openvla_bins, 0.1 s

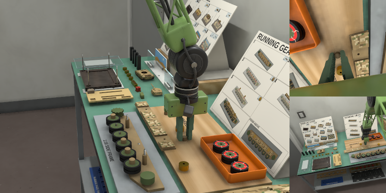R 112 124 1174, 0 92 39, -97 9 -23, 17. Base. Camera 580, 0 -92 -39

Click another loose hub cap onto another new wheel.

128 128 128 128 128 128 0 128 128 128
